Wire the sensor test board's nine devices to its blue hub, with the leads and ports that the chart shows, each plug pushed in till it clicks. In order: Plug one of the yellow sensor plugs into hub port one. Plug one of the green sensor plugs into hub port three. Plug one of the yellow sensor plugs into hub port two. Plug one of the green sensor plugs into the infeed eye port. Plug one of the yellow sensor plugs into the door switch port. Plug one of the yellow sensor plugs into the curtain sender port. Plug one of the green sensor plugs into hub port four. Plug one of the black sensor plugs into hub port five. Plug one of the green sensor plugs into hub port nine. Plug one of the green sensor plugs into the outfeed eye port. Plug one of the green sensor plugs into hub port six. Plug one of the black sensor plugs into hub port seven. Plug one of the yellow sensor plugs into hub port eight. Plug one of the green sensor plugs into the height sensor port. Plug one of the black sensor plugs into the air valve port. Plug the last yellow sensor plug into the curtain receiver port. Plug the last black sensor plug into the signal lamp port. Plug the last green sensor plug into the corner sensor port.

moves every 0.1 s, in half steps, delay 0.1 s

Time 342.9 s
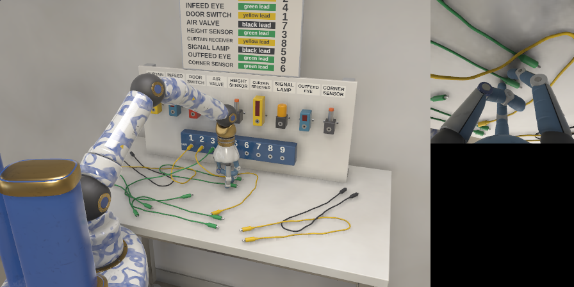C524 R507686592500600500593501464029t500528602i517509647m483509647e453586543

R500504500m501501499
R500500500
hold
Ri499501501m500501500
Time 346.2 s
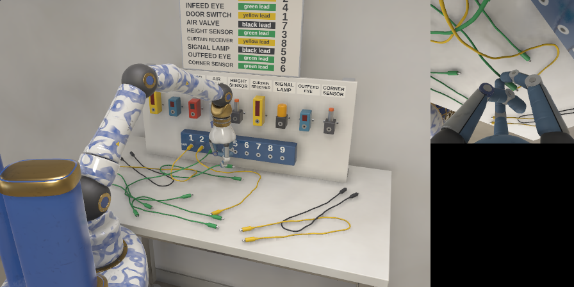C524 R504669592501600501599499484012t500528599i508501641m493498642e449578538

R437414523498430500500
R427422529498430500500
R418432537500430498500
R409440542500430498500
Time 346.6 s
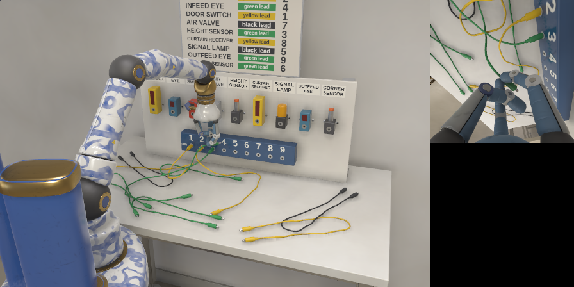C524 R490648598503600501592497538012t500528599i508501641m493498642e443571532

R402446545500430500500
R401452549502430500500
R399458550502430500500
R397462550502430500500
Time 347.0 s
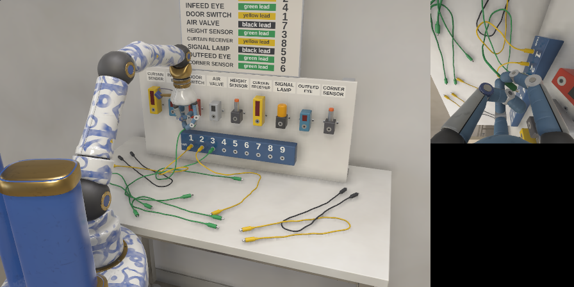C524 R472639607503600503567495575012t500528599i508501641m493498641e436567530

R409474552502436500500
R425484551502446500500
R448498547502462500500
R470506539502476500500
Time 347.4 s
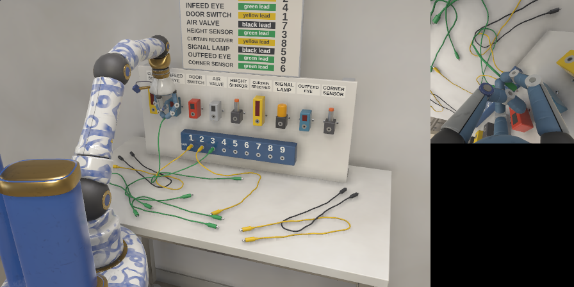C524 R452632619502600506523494597012t500528599i508501641m493498641e432570535

R489512528502488500500
R499512518
hold
R502502502500500502500
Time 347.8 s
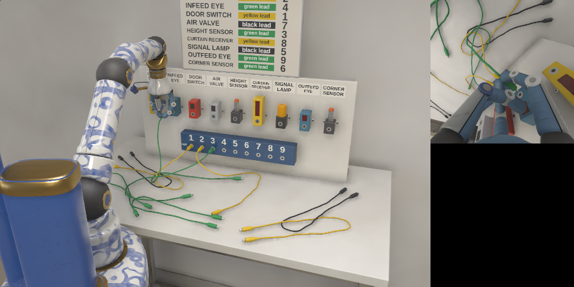C524 R449635624501600507515493599012t500528599i508501641m493498641e432574540

hold
R500500500500500500500
R500498500
hold
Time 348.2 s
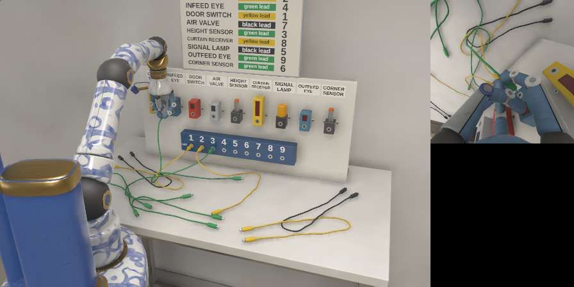C524 R449635624501600507515493599012t500528599i508501641m493498641e432575540

hold
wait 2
R507502505500498500500
R515502509500494500500
R516504511500494500500
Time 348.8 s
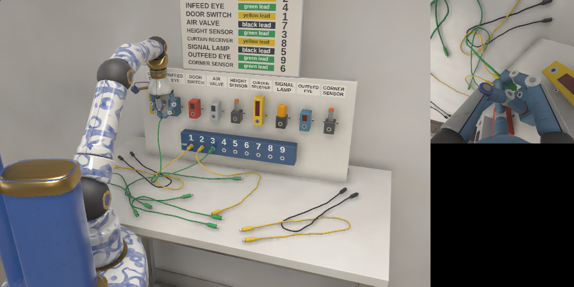C524 R450635625501600507514493599012t500528599i508501641m493498641e433575541

R513504508500496500500
R509504508
R507504507
R507504507
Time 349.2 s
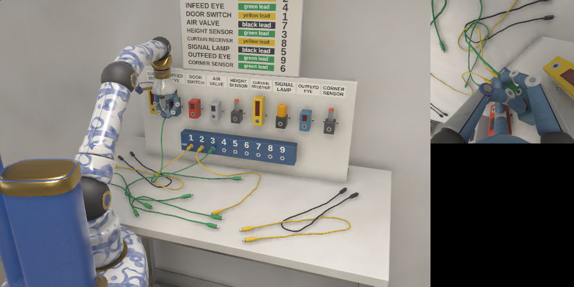C524 R453636627501600507511493599012t500528599i508501641m493498641e434578543

R507504507502498500500
R505500507506500499500
R503496507509500498500
R501494506514502499500
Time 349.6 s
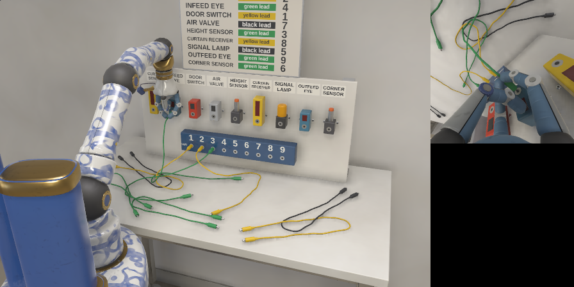C524 R454637628501600508511492599013t500528599i508500641m493497641e435579544

R501494506521502498500
hold
hold
R501500504502500500500
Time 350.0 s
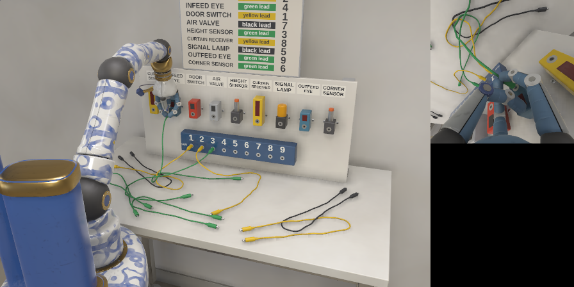C524 R454635629502598518512482598013t500528599i508498641m493495640e434573538

hold
hold
R503496507514502499500
R504492509525504497500
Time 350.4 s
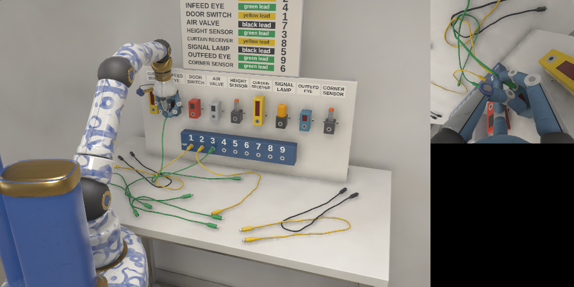C524 R454636629502598519512481597014t500528599i508498640m493495640e434573538

R506490509521502498500
R505496515
R507500518t500500502
R507500516t500500503i485504494m513507496
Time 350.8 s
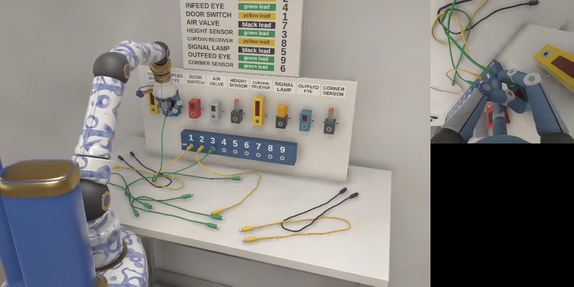C524 R454634630504595530512470595016t500528599i509495640m493492639e433569533

Rm512509497
R504500509t500500499
hold
hold
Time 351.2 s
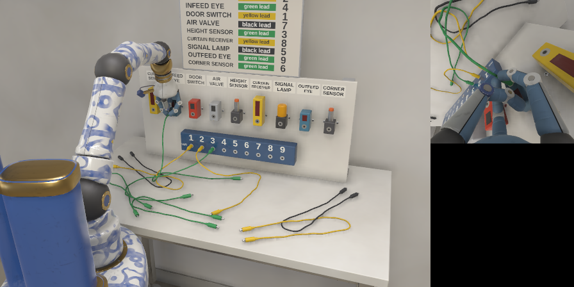C524 R455635631504595530512470595017t500528602i509495640m494491639e434569534

R501498496
R497498485
R496498487
R499498494
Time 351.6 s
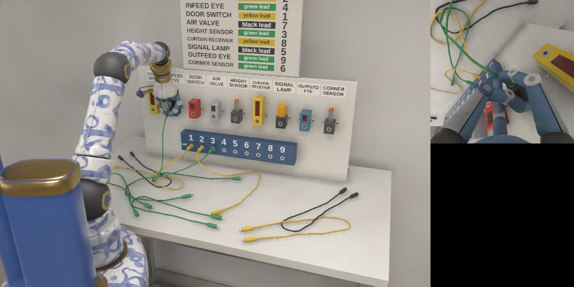C524 R455635630504595530512469594014t500528600i508499641m493495641e433568532

hold
hold
Rt500500502i505503500m493504502
Rt500500499i507504499m493504499
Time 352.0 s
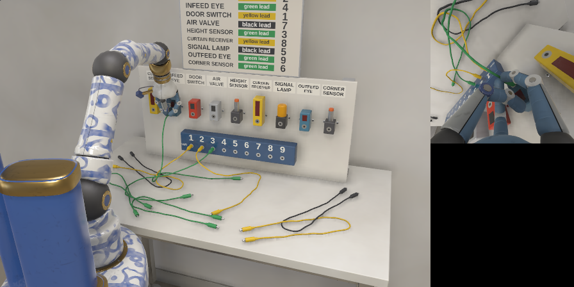C524 R454635630504595530512469594013t500528600i508501642m493498641e433567531

hold
Ri509505501m492506501
Ri506505504m493507505
Rt500500501i502504504m497506505
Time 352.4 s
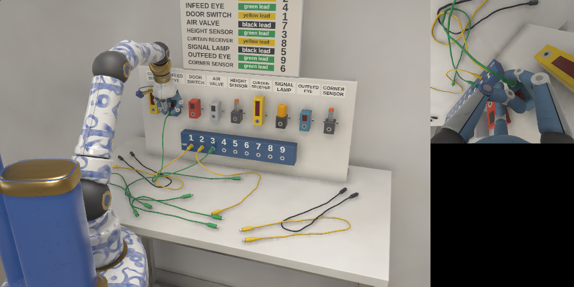C524 R454634630504595531513469594022t500528599i515505641m486502641e433567531

Ri499502503m500504503
Rt500500502i499501503m501502502
Rt500500502i499501502
Rt500500502m501501501
Rm501501500
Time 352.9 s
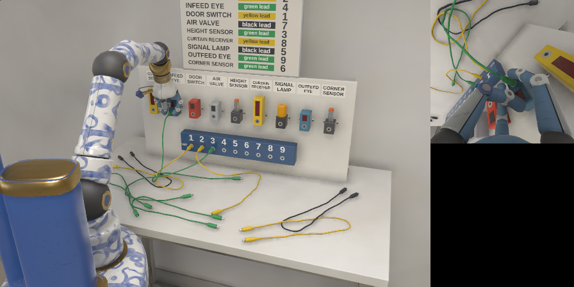C524 R454634629504595531513469594028t500528602i517510647m483509647e433567531

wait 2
R499496496
R498490491
R494482480
R491476472
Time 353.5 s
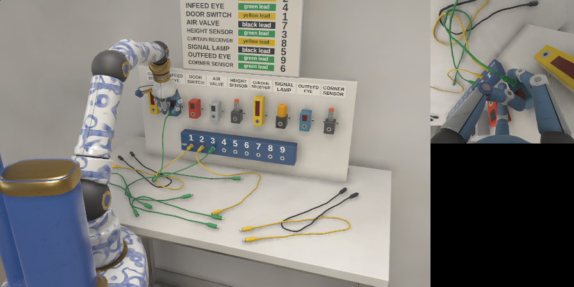C524 R454633628504595531513469594028t500528602i517510647m484510646e433567530

R490470468
R488472467
R489478471
R494486478
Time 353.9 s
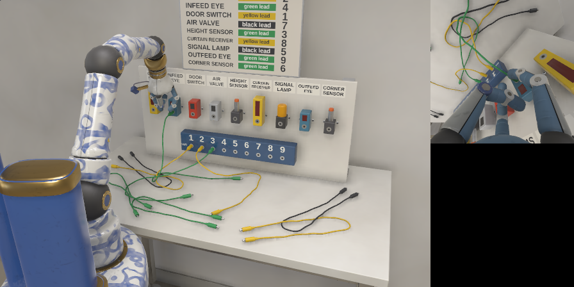C524 R452628622504595531512469594028t500528602i517510647m484510646e431562524

R496492487
hold
hold
hold
B502504500
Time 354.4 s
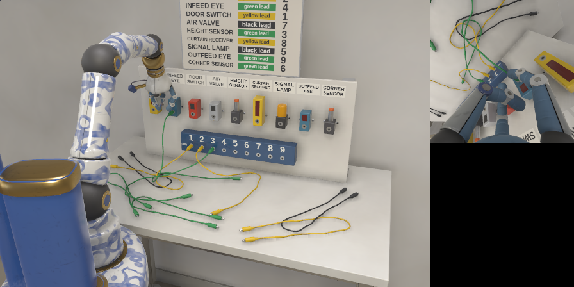C524 R451626619504595531512469594028t500528602i517510647m484510646e430561521

B506514500
B511524500
R495500503 B512526500
B508518501
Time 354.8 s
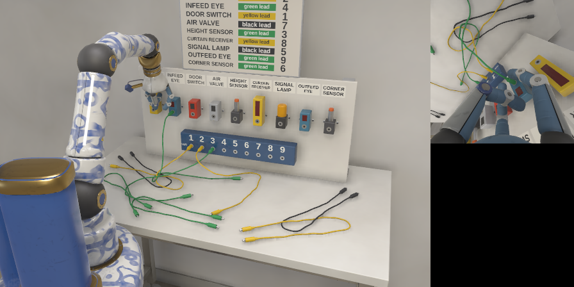C524 R446626622504595531512469594028t500528602i517510647m484510646e425561523

hold
hold
hold
hold
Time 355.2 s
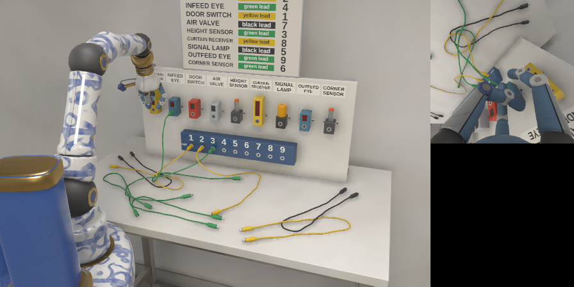C524 R441626624504595531512469594028t500528602i517510647m484510646e420561525

hold
hold
R492506500500492500500
R482514501498484500500
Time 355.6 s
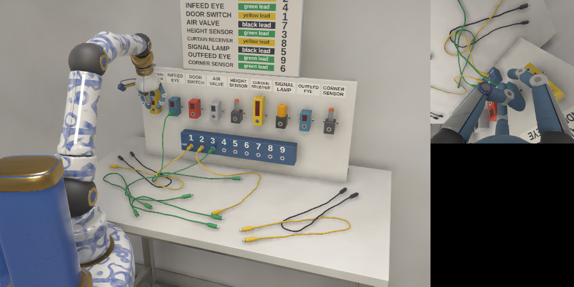C524 R441626624504595531512469594028t500528602i517510647m484510646e420561526

R467526502496470499500
R452540505494458501500
R440556507492444500500
R431570509490434498500
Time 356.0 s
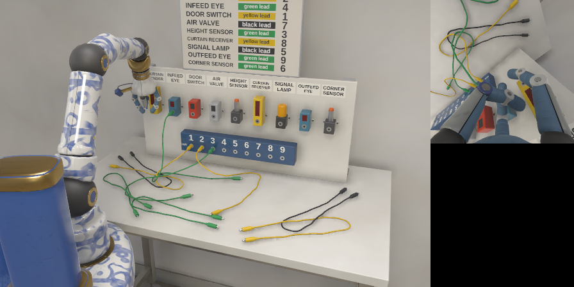C524 R434632625498596528493472596028t500528602i517510647m484510646e420562527

R429580511490430498500
R429586511491430496500
R431588511493430497500
R431590511493430495500
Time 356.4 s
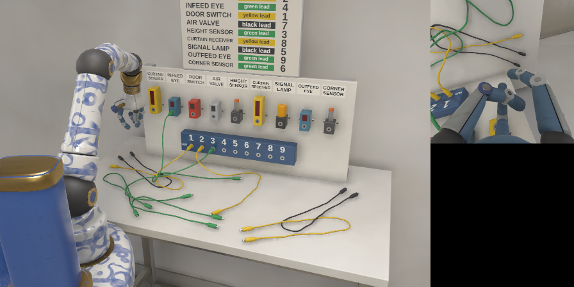C524 R419648627489598518448479583028t500528602i517510647m484510646e421567536

R435588512495430493500
R439582513495430493500
R449570511497438493500
R457556510499450494500
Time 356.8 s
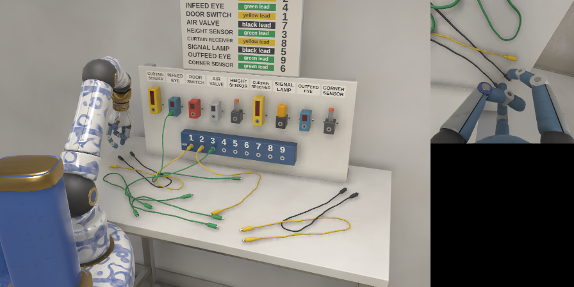C524 R406666629487599507413486547028t500528602i517510647m484510646e420578548

R470536507499464496500
R481520503498478498500
R491510502500490498500
hold
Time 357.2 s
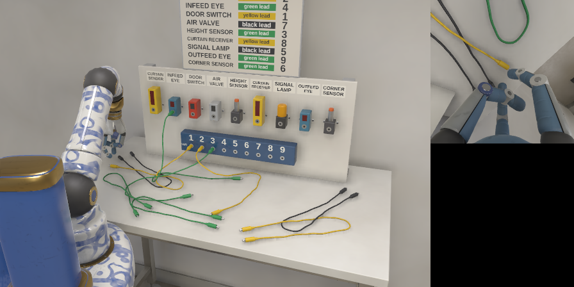C524 R399675630489599502403489521028t500528602i517510647m484510646e418584554

hold
R502498498
hold
hold
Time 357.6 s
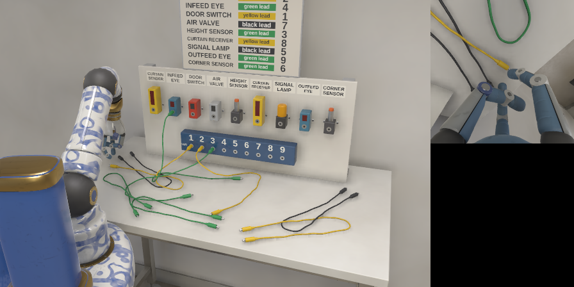C524 R398676631490599502402490519028t500528602i517510647m484510646e418584554

hold
R507510495
R516522491500498502500
R523536486
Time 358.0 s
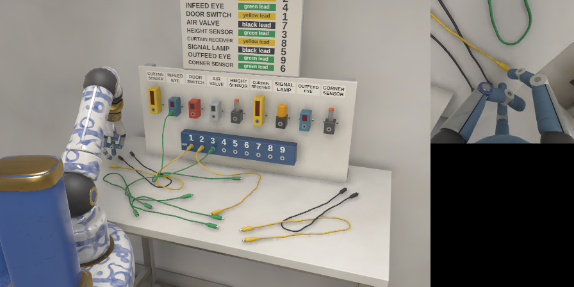C524 R399677630490599502402490519028t500528602i517510647m484510646e418584554

R521542486
R514536490
R507524495
R502512498
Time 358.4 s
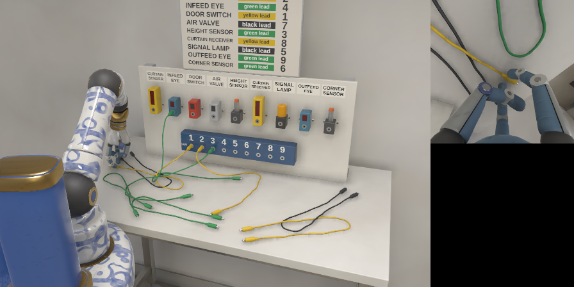C524 R403685628489599502402489519028t500528602i517510647m484510646e421585554

hold
hold
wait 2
R500502500
R500504500
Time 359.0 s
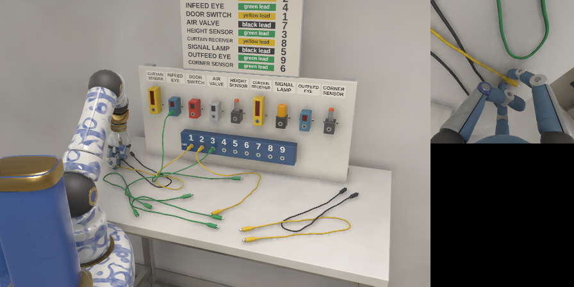C524 R403686628489599502402489519028t500528602i517510647m484510646e421586555

R500504500
R500504500
R500504500
R500504500
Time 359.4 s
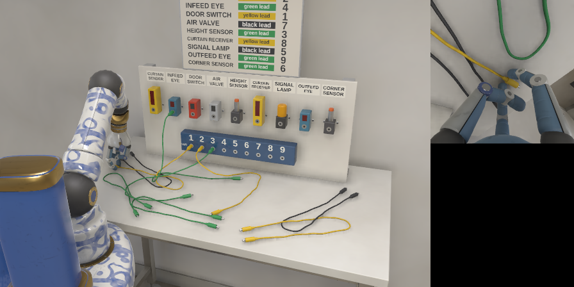C524 R403686628489599502402489519028t500528602i517510647m484510646e421586555

R500500500
Rm499500501
hold
Ri500499500
hold
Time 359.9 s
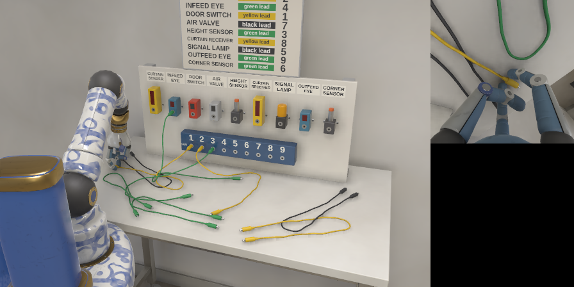C524 R403687628489599502402489519028t500528602i517509647m484509647e421586555

hold
R500498500i500501500m498500501
R500498500500500498500i500501500
hold
Rm500501500
hold
